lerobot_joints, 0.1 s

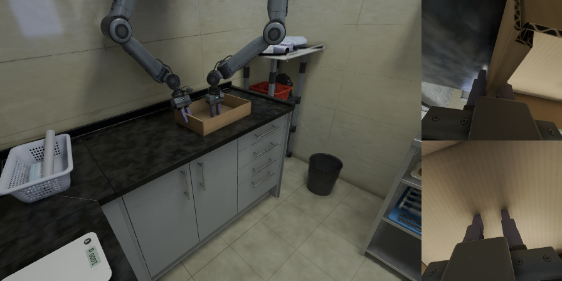R joints 4 8 -79 66 -11 -59 49, 130 24 815, 0 0 -100, 64 -77 0, 33. L joints -27 29 -33 84 -49 -38 122, -10 159 846, -38 -33 -87, 72 -70 -5, 21. Torso joints 730. Base. Camera -1046 -55 1338, 86 8 -51, 6 -100 -6
{"right_j1.pos": 4.2, "right_j2.pos": 8.1, "right_j3.pos": -79.4, "right_j4.pos": 66.5, "right_j5.pos": -11.0, "right_j6.pos": -58.8, "right_j7.pos": 49.0, "right_grip.pos": 35, "left_j1.pos": -26.8, "left_j2.pos": 28.9, "left_j3.pos": -32.9, "left_j4.pos": 83.7, "left_j5.pos": -48.8, "left_j6.pos": -37.9, "left_j7.pos": 122.3, "left_grip.pos": 22, "t1.pos": 730.2, "forward.pos": 0.0, "left.pos": 0.0, "turn_left.pos": 0.0}

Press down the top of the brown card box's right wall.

{"right_j1.pos": 4.4, "right_j2.pos": 7.5, "right_j3.pos": -79.7, "right_j4.pos": 64.4, "right_j5.pos": -10.7, "right_j6.pos": -57.5, "right_j7.pos": 48.7, "right_grip.pos": 35, "left_j1.pos": -26.4, "left_j2.pos": 28.6, "left_j3.pos": -32.9, "left_j4.pos": 83.8, "left_j5.pos": -50.7, "left_j6.pos": -40.2, "left_j7.pos": 124.5, "left_grip.pos": 12, "t1.pos": 729.9, "forward.pos": -0.1, "left.pos": 0.0, "turn_left.pos": 0.0}
